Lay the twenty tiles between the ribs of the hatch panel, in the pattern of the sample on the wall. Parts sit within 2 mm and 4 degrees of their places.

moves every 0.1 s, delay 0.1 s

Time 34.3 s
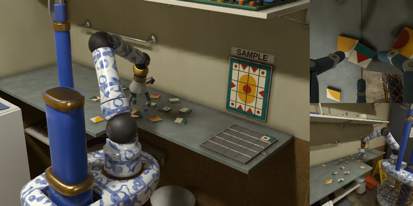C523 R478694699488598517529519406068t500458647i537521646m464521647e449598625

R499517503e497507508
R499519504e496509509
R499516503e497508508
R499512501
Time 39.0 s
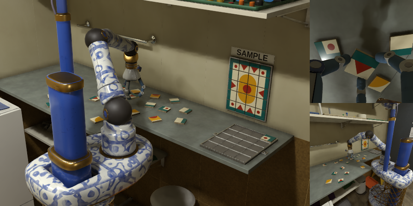C523 R471694738500600500560500420051t500470646i532518646m470517646e438605668

hold
hold
R500500501t500504499m511498497
hold
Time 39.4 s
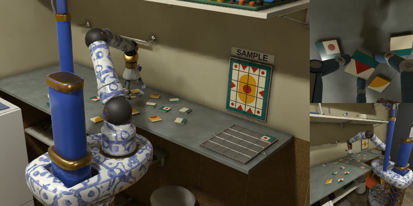C523 R471694738500600500560500420051t500470646i532518646m471517646e438605668

hold
R506500496i488496497
R514499491
R525499484500499499500
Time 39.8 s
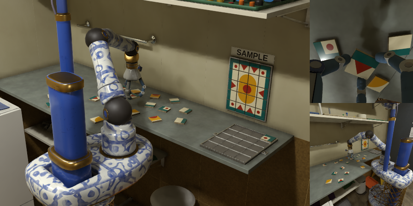C523 R473694736500600500560500420051t500470646i532518646m471517646e439604667

R535499478500498499500
R546499471501498499500
R554499466501498499500
R558499463500498498500
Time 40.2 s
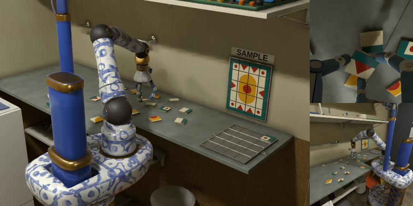C523 R491694725502600502562500422051t500470646i532518646m471517646e447598664

R558499463500498498500t500503499e523491495
R558500462500498498500
R558500462500498498500i488497497
R558499463500497498500
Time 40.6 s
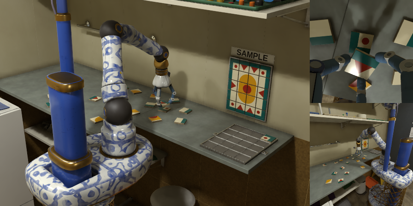C523 R516694709504600502564499424051t500470646i532518646m471517646e458594662

R558499464
R558499463500498499500
R558500463500498498500
R558500463500498498500e532505501
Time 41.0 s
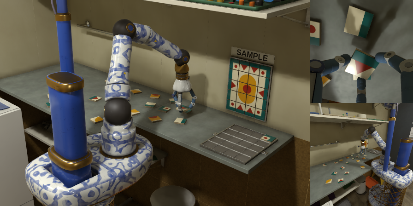C523 R540694694506600503567499426051t500470646i532518646m470517646e472594661

R558500463500498498500e534508501
R558500463501497498500e537509500
R558500463501497498500
R558500463m512497497
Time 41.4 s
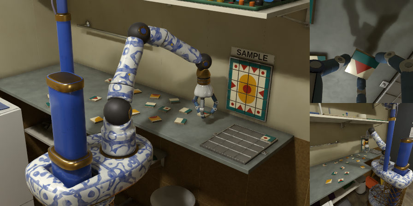C523 R565694679508600504570498428051t500470646i532519646m470517646e487598661

R558500464500498498500
R558500463501498497500
R558500463501498497500
R558500463501498498500
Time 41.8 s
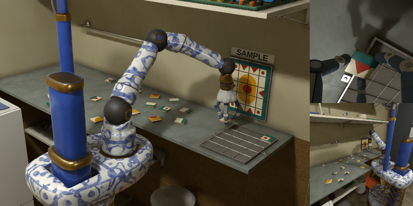C523 R589694664510599505572496430051t500470646i532519646m471517646e506605657

R556501465501498498500
R548501469501498498500
R539501475
R528501484500499498500
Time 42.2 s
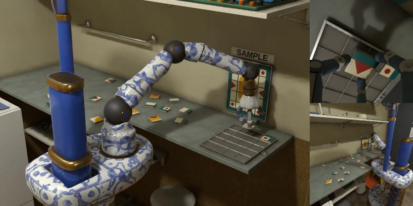C523 R609694651511599506574496432051t500470646i532519646m471517646e523615649

R518501490
R508500496m512498497
hold
hold
